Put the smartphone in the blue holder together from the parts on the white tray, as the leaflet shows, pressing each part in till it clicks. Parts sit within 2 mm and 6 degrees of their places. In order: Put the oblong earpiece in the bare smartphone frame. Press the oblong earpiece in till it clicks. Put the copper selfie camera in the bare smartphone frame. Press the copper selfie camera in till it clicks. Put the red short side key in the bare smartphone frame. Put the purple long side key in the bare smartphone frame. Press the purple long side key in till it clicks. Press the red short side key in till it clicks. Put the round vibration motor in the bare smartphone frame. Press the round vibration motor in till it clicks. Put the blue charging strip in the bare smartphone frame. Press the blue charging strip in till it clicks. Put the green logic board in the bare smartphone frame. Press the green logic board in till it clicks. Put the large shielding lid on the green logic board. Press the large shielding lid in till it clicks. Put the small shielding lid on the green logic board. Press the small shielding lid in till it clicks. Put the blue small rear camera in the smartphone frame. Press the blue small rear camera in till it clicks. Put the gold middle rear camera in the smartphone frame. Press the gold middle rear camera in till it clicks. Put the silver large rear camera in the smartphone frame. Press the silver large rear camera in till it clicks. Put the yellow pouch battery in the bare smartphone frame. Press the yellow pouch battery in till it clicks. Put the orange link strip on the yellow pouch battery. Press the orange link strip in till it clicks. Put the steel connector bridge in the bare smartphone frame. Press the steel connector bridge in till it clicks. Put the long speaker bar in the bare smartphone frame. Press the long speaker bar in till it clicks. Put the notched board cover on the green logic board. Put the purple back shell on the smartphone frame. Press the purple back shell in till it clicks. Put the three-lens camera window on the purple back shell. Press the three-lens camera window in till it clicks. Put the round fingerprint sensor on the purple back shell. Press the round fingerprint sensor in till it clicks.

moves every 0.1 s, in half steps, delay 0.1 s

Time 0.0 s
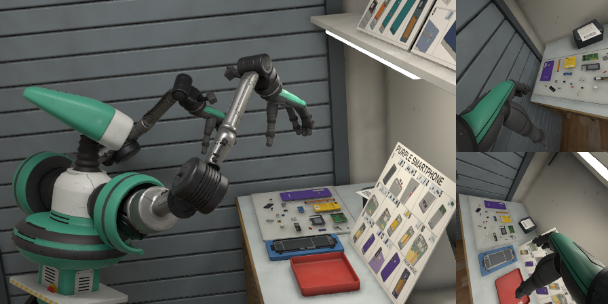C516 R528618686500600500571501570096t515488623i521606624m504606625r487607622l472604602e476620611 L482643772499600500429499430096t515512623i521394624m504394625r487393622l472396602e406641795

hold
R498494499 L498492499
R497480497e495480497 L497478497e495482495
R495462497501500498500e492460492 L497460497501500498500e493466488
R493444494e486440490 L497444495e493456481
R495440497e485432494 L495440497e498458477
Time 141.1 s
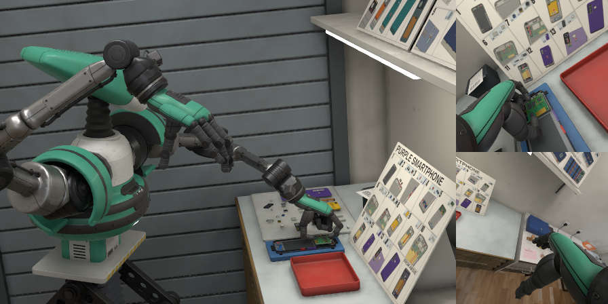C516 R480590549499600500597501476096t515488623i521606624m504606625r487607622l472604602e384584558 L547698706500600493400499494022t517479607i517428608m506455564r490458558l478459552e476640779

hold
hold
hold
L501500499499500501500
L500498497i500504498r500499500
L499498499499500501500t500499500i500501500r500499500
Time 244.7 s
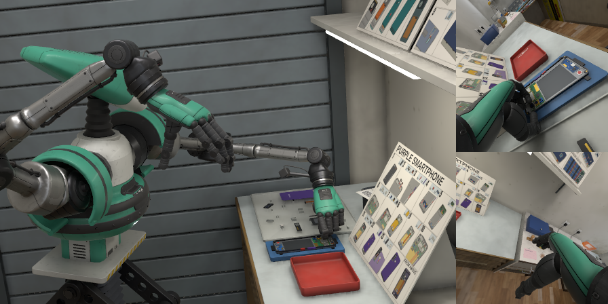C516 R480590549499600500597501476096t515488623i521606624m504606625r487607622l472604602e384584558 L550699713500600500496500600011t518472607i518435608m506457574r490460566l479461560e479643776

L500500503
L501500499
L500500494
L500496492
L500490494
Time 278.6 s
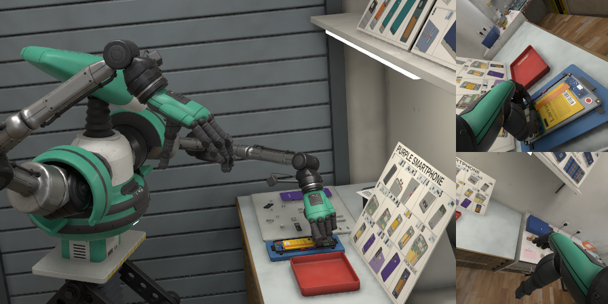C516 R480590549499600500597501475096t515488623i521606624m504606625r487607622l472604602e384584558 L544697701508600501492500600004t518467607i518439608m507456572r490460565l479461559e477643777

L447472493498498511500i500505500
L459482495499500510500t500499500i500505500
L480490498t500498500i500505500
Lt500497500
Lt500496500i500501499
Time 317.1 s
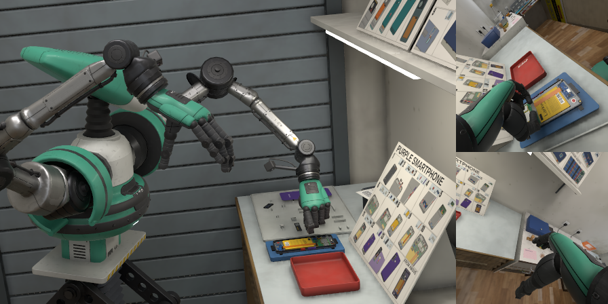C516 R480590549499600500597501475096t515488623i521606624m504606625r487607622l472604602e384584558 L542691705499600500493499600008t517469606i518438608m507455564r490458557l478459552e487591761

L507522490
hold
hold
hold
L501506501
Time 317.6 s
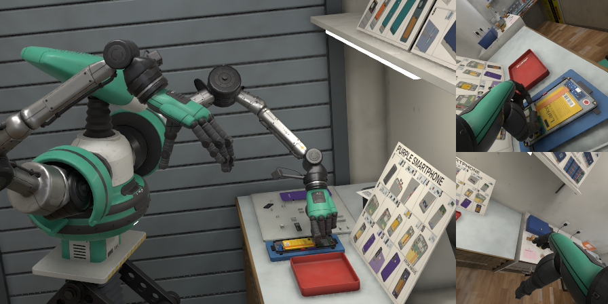C516 R480590549499600500597501476096t515488623i521606624m504606625r487607622l472604602e384584558 L544696701499600500495500600008t517469606i518438608m507455564r490458557l478459552e490596759

L504512504500500497500
L504514504
L504512504
L501508501500498500500
L501504501
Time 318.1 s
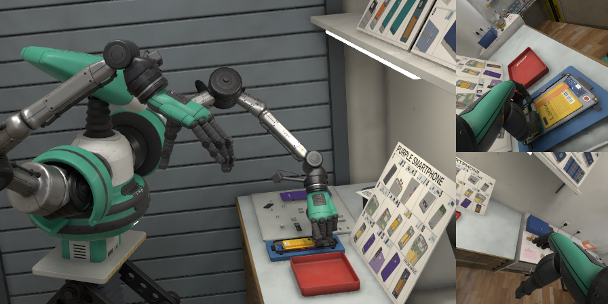C516 R480590549499600500597501475096t515488623i521606624m504606625r487607622l472604602e384584558 L545698702501600500495500600008t517469606i518438608m507455564r490458557l478459552e491598759

L500502500
hold
hold
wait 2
L497500500501500501500t500499499i500503498
Lt500499500i500501500
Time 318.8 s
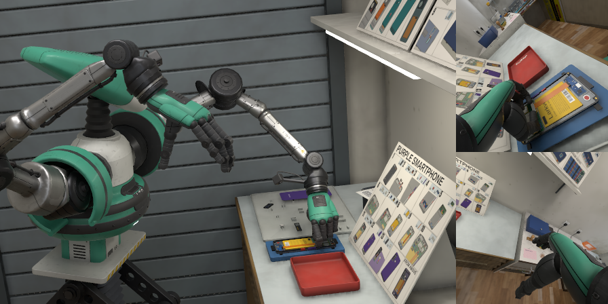C516 R480590549499600500597501476096t515488623i521606624m504606625r487607622l472604602e384584558 L545699702501600500494500600008t518469606i518438608m507455564r490458557l478459552e491598759

Lt500501500i500499500
Lt500502500
Lt500503500i500497500
hold
Li500497500
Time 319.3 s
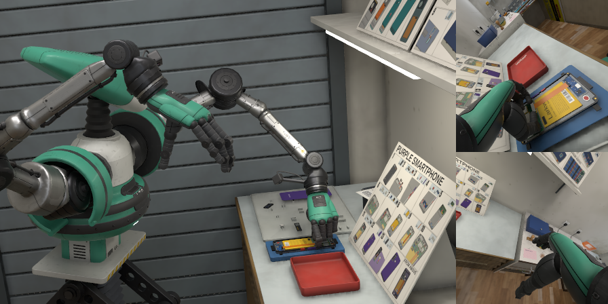C516 R480590549499600500597501476096t515488623i521606624m504606625r487607622l472604602e384584558 L545699702500600500494500600010t517471606i518437608m507455564r490458557l478459552e491598759

hold
Li500498501
L500494500
L500488500t500497500i499501501m499501510r500502509l501502508
L501478499t500495500i500505500
L500472497500498500500
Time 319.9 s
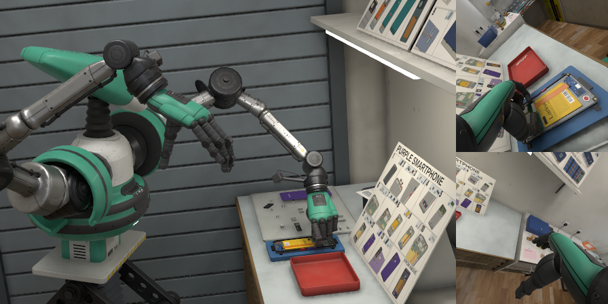C516 R480590549499600500597501475096t515488623i521606624m504606625r487607622l472604602e384584558 L545698702500600500494500600012t518472606i518434608m506456567r491459559l479460554e491597759

L500470497t500497500i501506500
L499474499i500505500
L500484500t500499500i500505500
Lt500498500i500506500
Lt500497500i501506500
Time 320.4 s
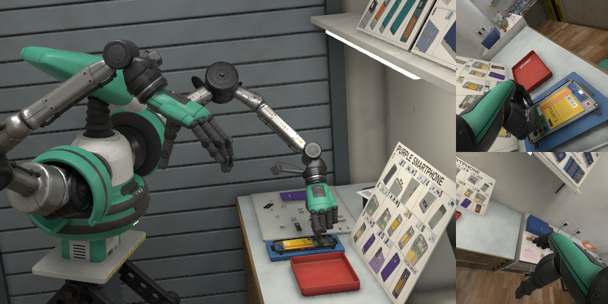C516 R480590549499600500597501475096t515488623i521606624m504606625r487607622l472604602e384584558 L545691701500600500493500600002t518467606i518442608m506456574r490460566l479461560e489593759

Lt500497500i501506499
L500500500t500497500
L500510500500498500500t500497500
L500522500t500497500
L500528500500498500500t500496500
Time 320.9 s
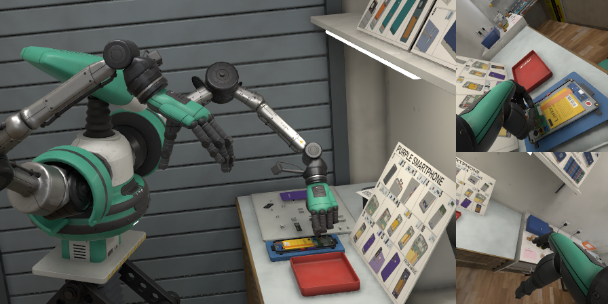C516 R480590549499600500597501475096t515488623i521606624m504606625r487607622l472604602e384584558 L545692701500600500493500600000t518463607i519449608m506456574r490460566l479461560e489593759

L500526500500498500500t500495500
L500520500t500498498i500503498r500500499
L500514500t500498498m500500498r500500497l500500498
L501510499m500500497
L500510500t501497498i501504498m500500497r500500497l500500497
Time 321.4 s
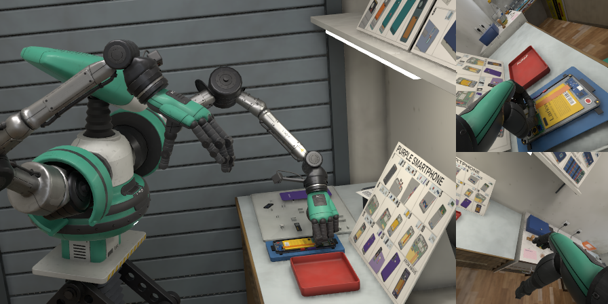C516 R480590549499600500597501476096t515488623i521606624m504606625r487607622l472604602e384584558 L545698701500600500492500600000t517460606i519449608m506456573r490460565l479461559e491597758

Lt501496498m500500497r500500497
Lm500500497l500500498
L499506501500500500500m500500497r500500497l501499498
Lm500500497l501499498
Lm500500497r499499498l500499498
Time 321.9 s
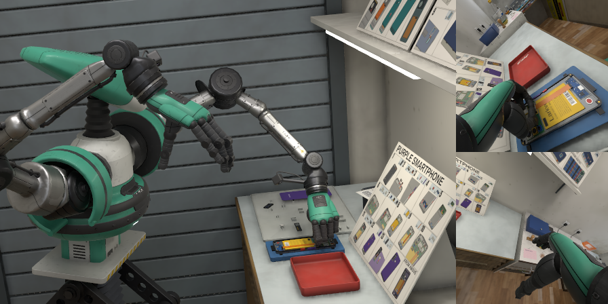C516 R480590549499600500597501475096t515488623i521606624m504606625r487607622l472604602e384584558 L545698701500600500492500600000t518460606i520450607m506456568r491460561l479460555e491597758

L499504501r499499498l500500498
L499496501m500499498l500499498
L499486501r500499499
L500474500
L500466500r500499499
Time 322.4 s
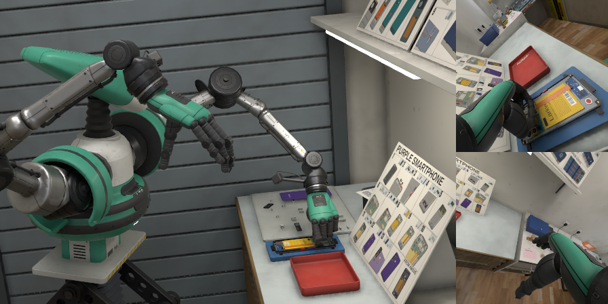C516 R480590549499600500597501476096t515488623i521606624m504606625r487607622l472604602e384584558 L545697701500600500492500600000t518460606i520449607m506455564r490459558l479459552e491597758

L499466499
L497474500
L499486501
L501494501
Lt500498499i500502499r500500501
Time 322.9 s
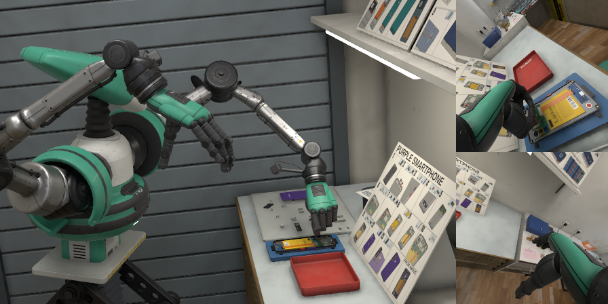C516 R480590549499600500597501475096t515488623i521606624m504606625r487607622l472604602e384584558 L545691701500600500492500600000t518460606i520449607m506455564r490458557l479459552e489592759

Lm500501502r500500502l500501501
L499498501500502500500t500499499i500501499m500500502
L497498506500508500500t500502500i500497500m500500502r500500502l501501502
L496496513500518500500t500507500i499491500m500500502r500501505l501502503
L494498522500528500500t500510502i498488501m500502505r500500504l500501505
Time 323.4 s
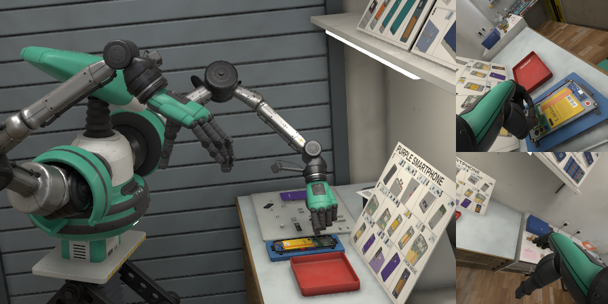C516 R480590549499600500597501475096t515488623i521606624m504606625r487607622l472604602e384584558 L545690702500600500495500600000t517462606i519447607m506455566r490458560l479460554e489592759

L493498526500536500500t500508500i498490500m500502505r500499503
L493498531500540500500t500504500m500501504r500500502l500500503
L490498534500542500500i500498500m500500502
L489498539500542500500m500500502r500501501
L488500540501542501500m500499502r500501501
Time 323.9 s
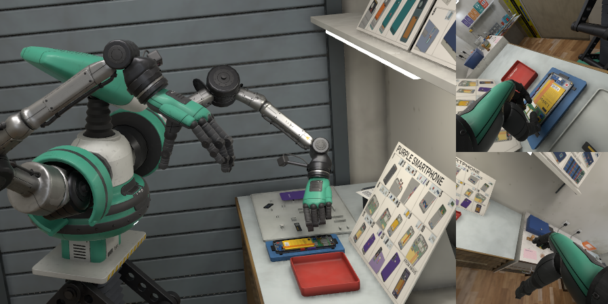C516 R480590549499600500597501476096t515488623i521606624m504606625r487607622l472604602e384584558 L543690709501600500528500596009t517471607i518435608m506457572r490459564l479461559e489596760

L489500542501540501500i500501500
L489500542500540500500r500501501
L486502542500540500500
L486502542501542501500
L488502540501542501500
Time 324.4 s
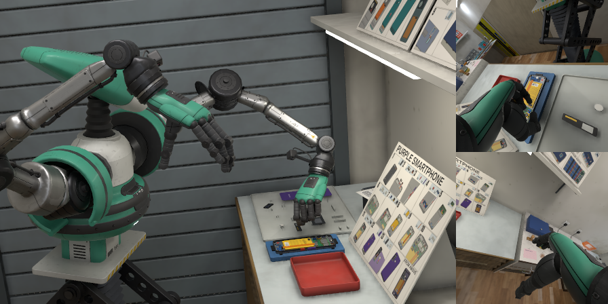C516 R480590549499600500597501476096t515488623i521606624m504606625r487607622l472604602e384584558 L540690720501600500560500580009t517471607i518436608m506457574r490460566l479461559e490599760

L488500540501540501500
L489502542500540500500
L488504540500542500500
L490504537501542501500
L490504534503540500500
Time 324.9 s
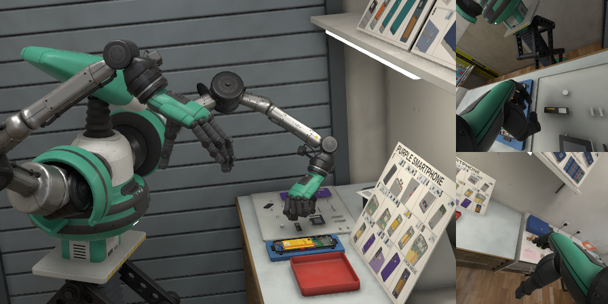C516 R480590549499600500597501476096t515488623i521606624m504606625r487607622l472604602e384584558 L537691730500600499585500553009t517471607i518436608m506457574r490460566l479461559e492600759

L491508530503540500500
L493510526500540500500e503504494
L494512519500540500500e507508493
L495512514500538500500e507508493
L498512509503532500500
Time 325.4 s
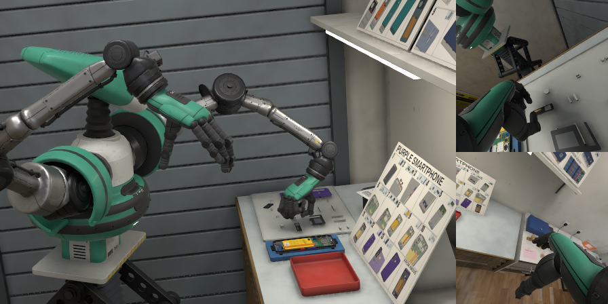C516 R480590549499600500597501476096t515488623i521606624m504606625r487607622l472604602e384584558 L535693737500600500598500520009t517471607i518436608m506457574r490460566l479461559e493602758

L497512506501524501500
L500506500500514500500
hold
hold
hold
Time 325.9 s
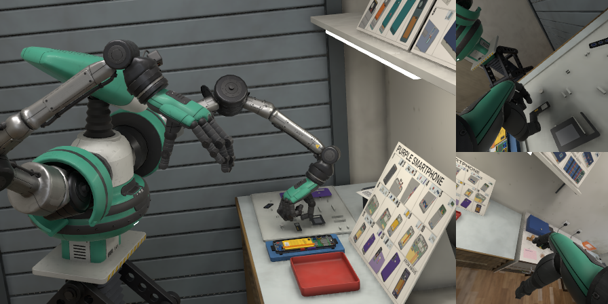C516 R480590549499600500597501475096t515488623i521606624m504606625r487607622l472604602e384584558 L535695738500600500600500505009t517471607i518436608m506457574r490460566l479461559e494602756

L501510501500498500500
L500520503
L500524503501498499500
L501520501
L501514501
L500510500
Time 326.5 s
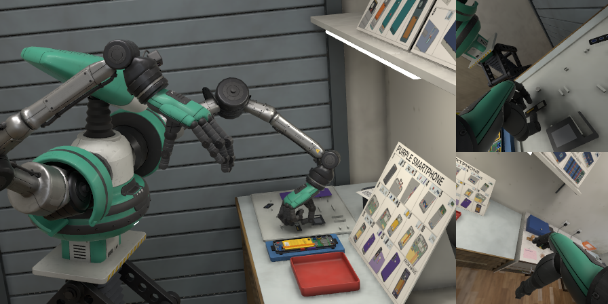C516 R480590549499600500597501475096t515488623i521606624m504606625r487607622l472604602e384584558 L535699738500600501600499506009t517471607i518436608m506457574r490460566l479461559e495604755

hold
L500502500
hold
hold
L500500500499500501500
Lt500497500i500503500
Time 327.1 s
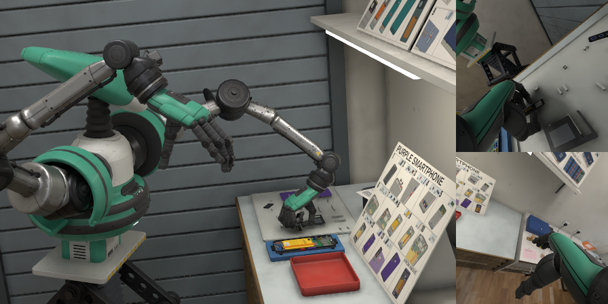C516 R480590549499600500597501475096t515488623i521606624m504606625r487607622l472604602e384584558 L535701738501600501600499506009t517471607i518436608m506457574r490460566l479461559e495605755

Lt500495500i500505500
Li500505500
Lt500497500i501505500
Li501505500
Lt500502499i500501499
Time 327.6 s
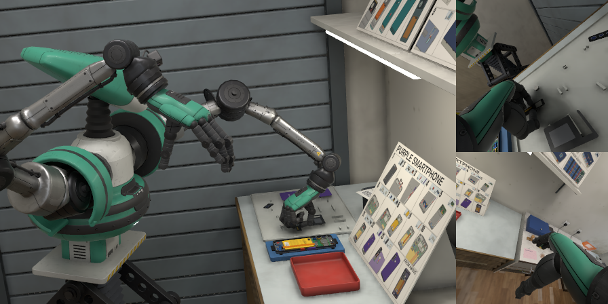C516 R480590549499600500597501476096t515488623i521606624m504606625r487607622l472604602e384584558 L535701738500600500600500506002t517466607i518441609m506457574r490460566l479461559e495606754

Lt500499498i500503498m500500499r500500499l500500499
Lt501497498m500500497r500500497l501500497
Lt501496498i501504498
L500496500m500500497r500500497l501499497
L497492500t500496498m500500497r500500497
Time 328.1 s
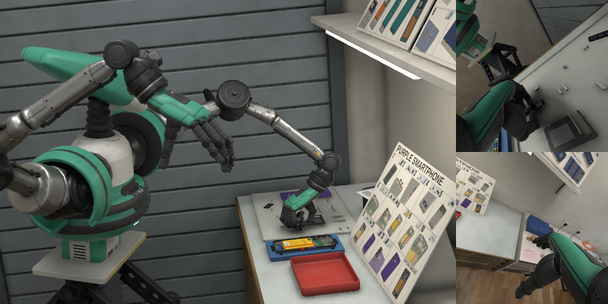C516 R480590549499600500597501476096t515488623i521606624m504606625r487607622l472604602e384584558 L535701738500600500600500506003t518467606i518442608m506457571r490460563l479461556e495606754

L497488500m500500497r500500497l500500498
L500484500m500500497r500500497l500500498
L500480500
L500478500m500500497r500499498l500499499
hold
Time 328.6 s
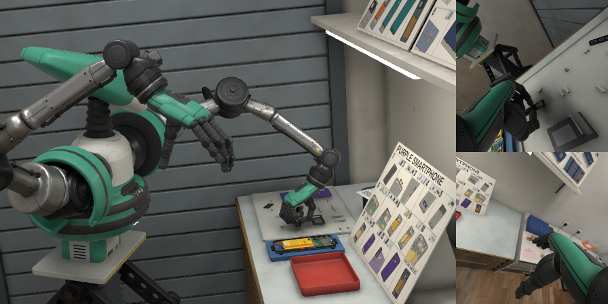C516 R480590549499600500597501475096t515488623i521606624m504606625r487607622l472604602e384584558 L535697738500600500600500506003t518467606i519442608m506457567r491460559l479460553e495604755

L500494500
Lm500499499r499499499l500499499
hold
L499496499
L492480488
L484464470
L470464438500498500500e489472503
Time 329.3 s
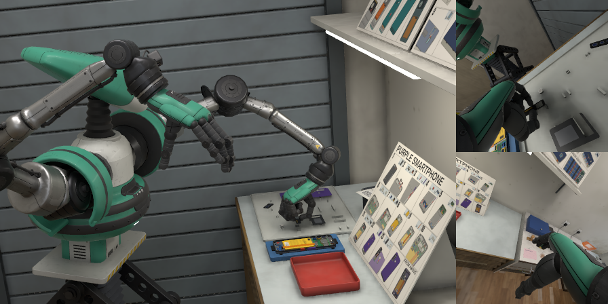C516 R480590549499600500597501476096t515488623i521606624m504606625r487607622l472604602e384584558 L534695737500600500600500507003t518467606i519442608m506456564r490459557l478459552e494602756

L458476413e492482503
L453488400501498501500e502494491
L451496399501498501500e504500490
L453508403e509508484
L458516413500498500500
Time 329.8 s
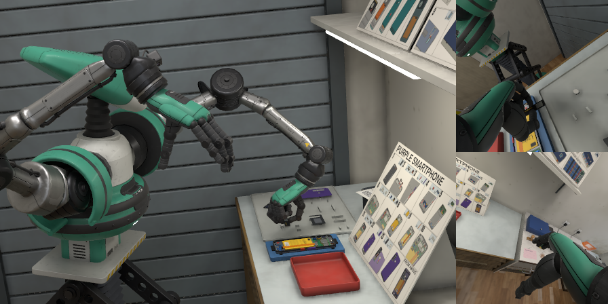C516 R480590549499600500597501475096t515488623i521606624m504606625r487607622l472604602e384584558 L524689717500600501600500508003t517467606i519442608m506456564r490459557l478459552e493598755

L469526436
L481532461
L492524485497498500500
hold
hold
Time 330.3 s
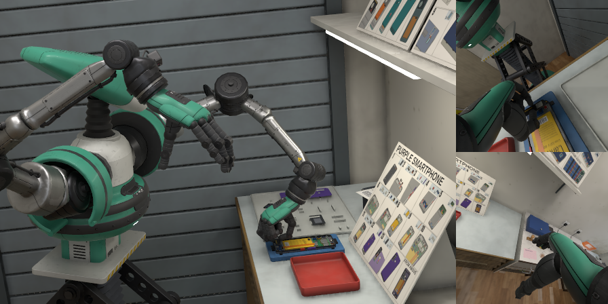C516 R480590549499600500597501475096t515488623i521606624m504606625r487607622l472604602e384584558 L518695702500600502600500509003t517467606i519442608m506456564r490459557l478459552e496600749

hold
L499504499
L500510497503500500500
L500512497503498500500
L500510497
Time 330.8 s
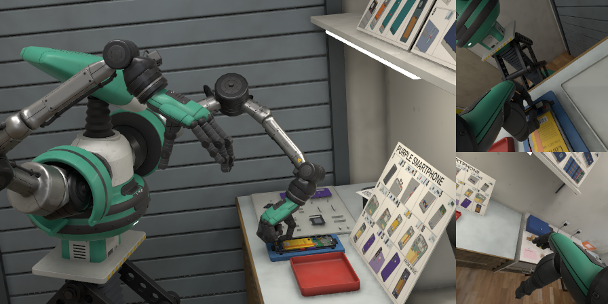C516 R480590549499600500597501475096t515488623i521606624m504606625r487607622l472604602e384584558 L518696702500600501600500510003t517467606i519442608m506456564r490459557l478459552e496601749

L501506499
L500504500
hold
hold
L500500500
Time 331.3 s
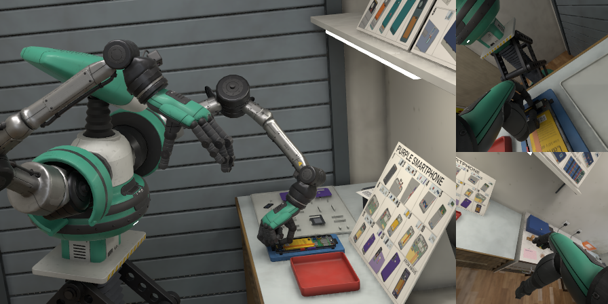C516 R480590549499600500597501476096t515488623i521606624m504606625r487607622l472604602e384584558 L518698702500600502599500510003t517467606i519442608m506456564r490459557l478459552e497601748

hold
Lt500497499i500503499r500499500
Lt500499500i500501500
Lt500501500i500499500r500501500
Lt500502500i500498500r500501500
Lt500502500i500497500
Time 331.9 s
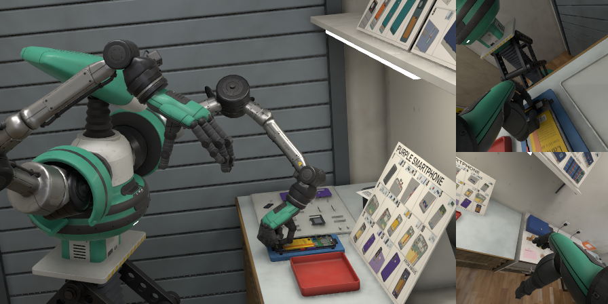C516 R480590549499600500597501475096t515488623i521606624m504606625r487607622l472604602e384584558 L518698702500600502599500510004t517467607i519442608m506456564r490459558l478459552e497601748

Li499496500m500501503r500500502l500501502
Lm500501504
Lm500500506r500502503l500500503
L500498500m500500506r500502503l500500503
L500494500r500502503l500500503
